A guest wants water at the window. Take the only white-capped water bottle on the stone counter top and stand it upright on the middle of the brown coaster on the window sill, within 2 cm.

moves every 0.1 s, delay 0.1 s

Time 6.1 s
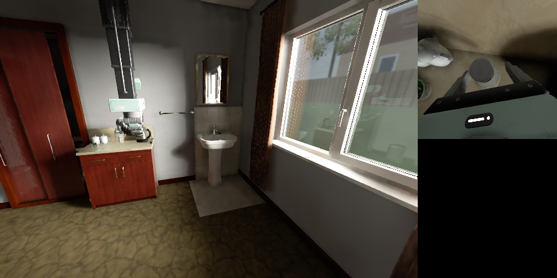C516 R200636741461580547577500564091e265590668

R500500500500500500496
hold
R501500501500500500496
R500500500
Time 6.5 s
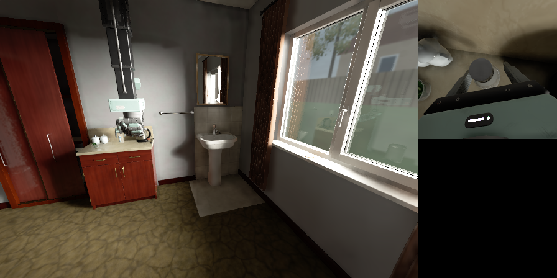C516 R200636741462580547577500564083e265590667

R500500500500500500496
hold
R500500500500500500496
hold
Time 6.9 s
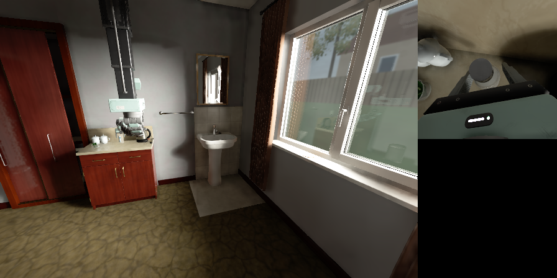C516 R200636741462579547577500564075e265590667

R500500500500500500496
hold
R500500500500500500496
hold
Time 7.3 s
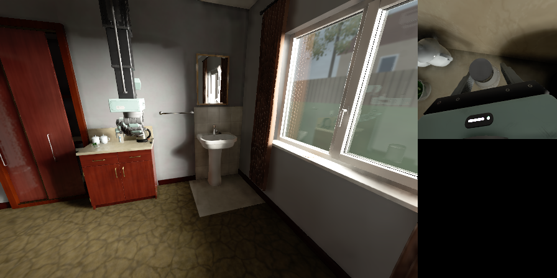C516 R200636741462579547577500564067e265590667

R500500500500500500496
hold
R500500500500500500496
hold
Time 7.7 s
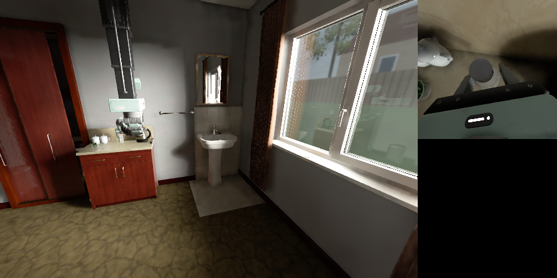C516 R200636741462579547577500564059e265590667

R500500500500500500496
hold
R500500500500500500496
hold
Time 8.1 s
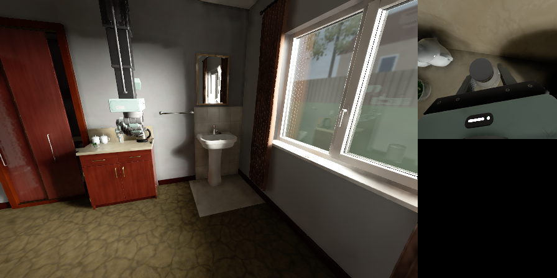C516 R200636741462579547577500564055e265590667

R500500500500500500496
hold
R500500500500500500496
hold
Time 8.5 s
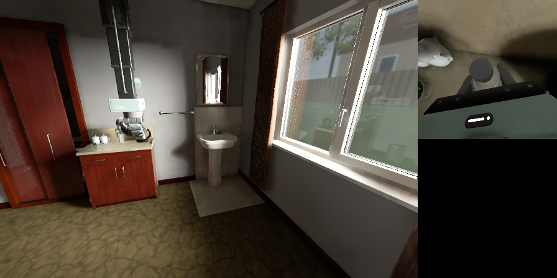C516 R200636741461579547577500564053e265590667

R500500500500500500506
hold
R500499500
R501493500500499500500
R501484500
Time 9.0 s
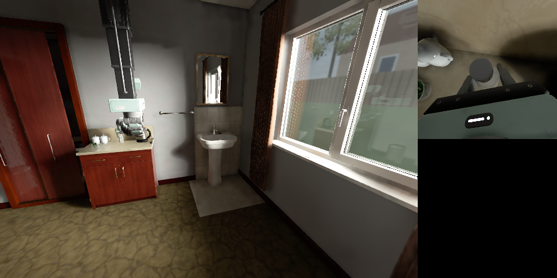C516 R200636741461579547577500564052e265591667

R501472500
R502463497
R506457493
R511457488
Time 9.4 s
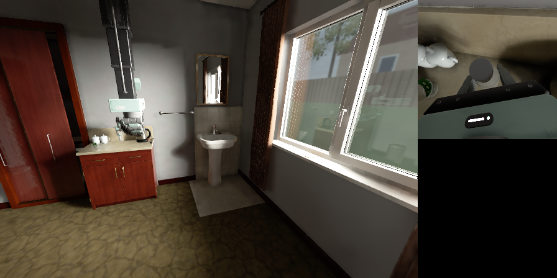C516 R200625740461579547576500564052e265585668

R515459482
R517466478
R518476478e501491480
R515483481e504490481
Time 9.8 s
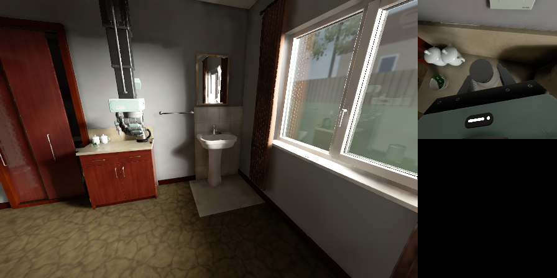C516 R207609733460579547576500564052e265579662

R509491489
hold
hold
hold
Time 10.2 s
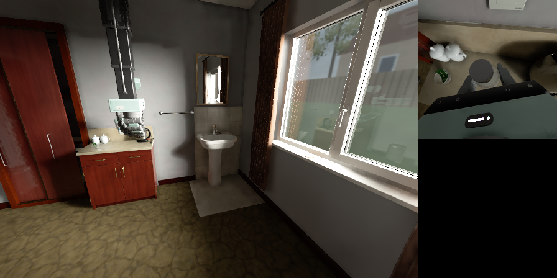C516 R211604728461579547576500564052e265577657

B499500499
B493497492
B481492479
B468487464
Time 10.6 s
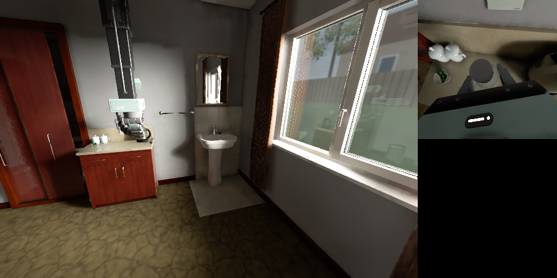C516 R211604728461579547577500564052e267577657

B457484452
B449482445
B446480441
R500500499 B446480440
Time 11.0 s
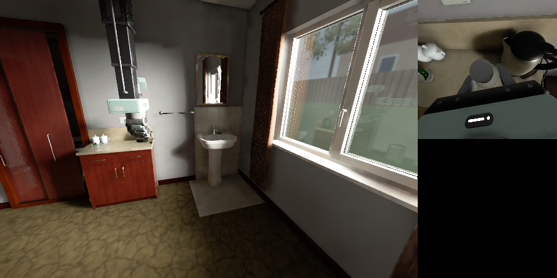C516 R249604728468579552585500552052e293577650

B450482444
B457485453
B468488464
B481492478
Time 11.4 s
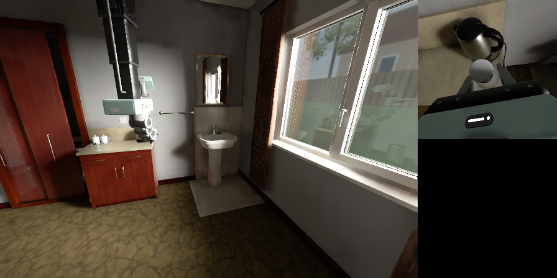C516 R294605721477580556593500537052e323577637

B493496490
B496494489
B490485475
B482475457
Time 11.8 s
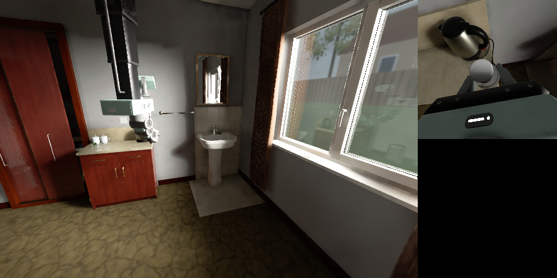C516 R306604719481579558595500532052e332577633

B476467444
B472463438
B472463438
B474466443
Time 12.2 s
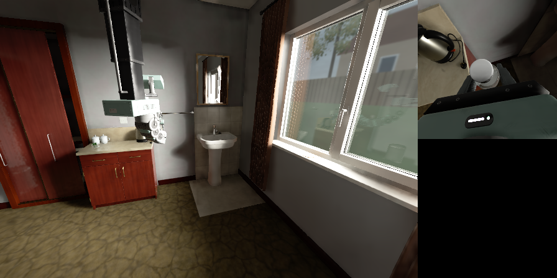C516 R353604714490579560599500516052e364577625

B479472452
B486481466
B493491484
B499495491
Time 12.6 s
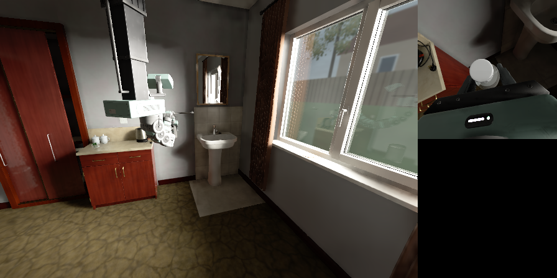C516 R395605701499580561600500502052e392577613

B503488481
B504476463
B504466448
B504461440
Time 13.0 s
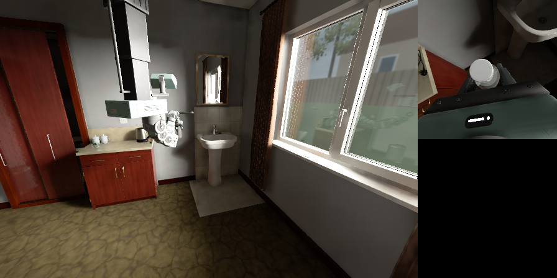C516 R407604700502579561600500497052e405577610

B505460438
B504463443
B503470454
B502480469
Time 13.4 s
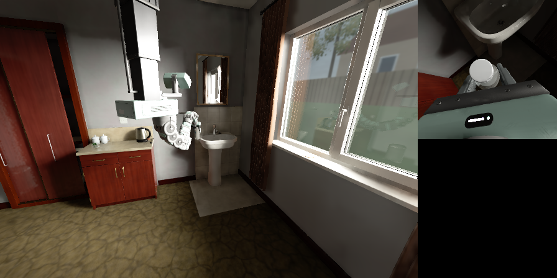C516 R470604684514579559597500476052e445577598

B502491486
B506494489
B515488477
B525477460
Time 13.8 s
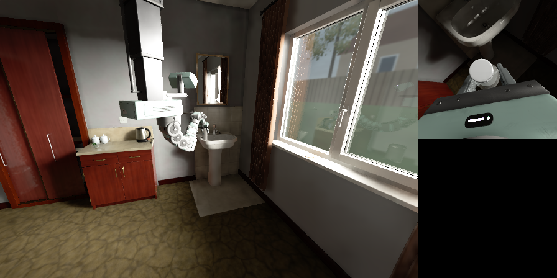C516 R488605677518579558595500470052e458577593

B532468447
B535464440
B535465441
B531470449
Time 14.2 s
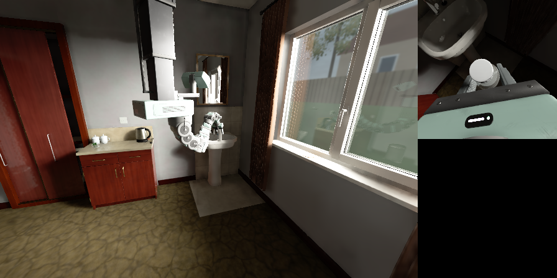C516 R529604667526579555591500458052e493577586

B523478462
B512488480
B506496492
B512497489
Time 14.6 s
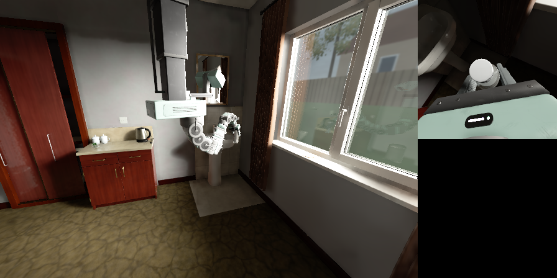C516 R574604648533579551584500445052e521577576

B526492477
B540486466
B549482458
B553480454
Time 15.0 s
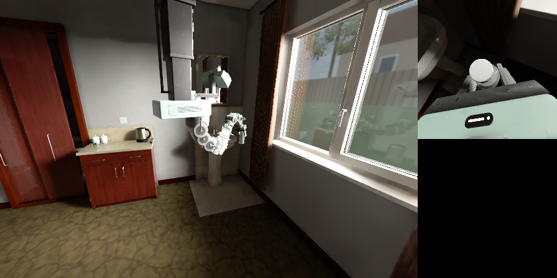C516 R594604643537579548580500440052e537577574

B552480454
B547482459
B539486466
B527491476
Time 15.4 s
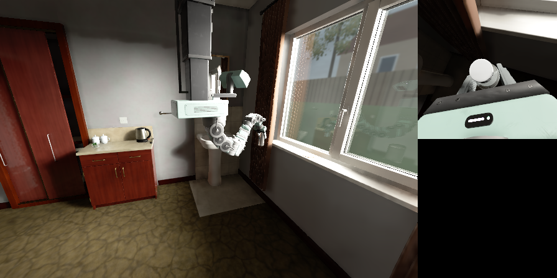C516 R640604625543579543571500429052e574577564

B513496489
B507499495
B514500491
B528499482
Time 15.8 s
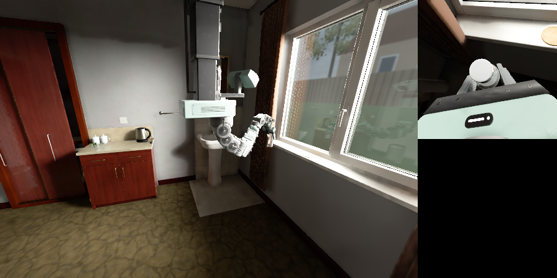C516 R655604618545580541567500426052e587577560

B541497474
B551496467
B558496463
B560496463
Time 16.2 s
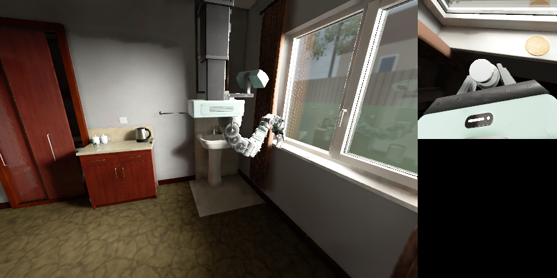C516 R681605609548579537561500421052e608577557

B558496464
B552496467
B543497472
B532498479
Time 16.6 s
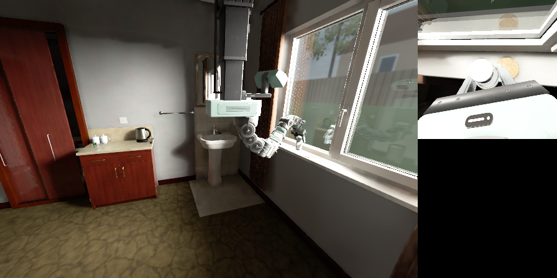C516 R720604592552579532552500415052e641577549

B519499488
hold
hold
hold
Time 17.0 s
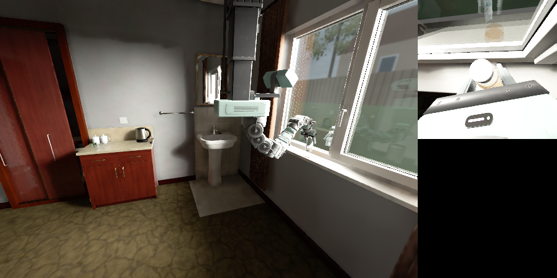C516 R734604585553579529549500413052e653577545

hold
hold
hold
hold
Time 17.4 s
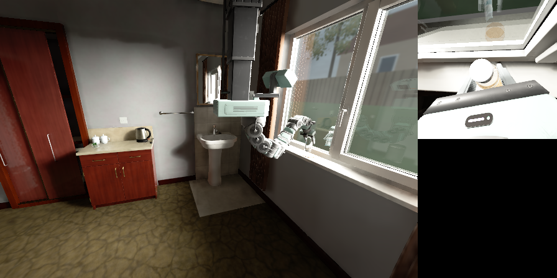C516 R733604585553579529549500413052e653577545

R501500500
R502502499
R503503499
R504504499
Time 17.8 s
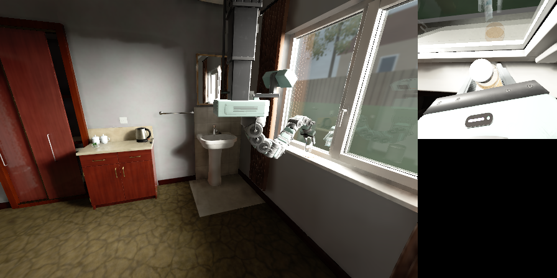C516 R733605585553579529549500413052e653577545

R503504499
R503504500
R502504500
R502504500
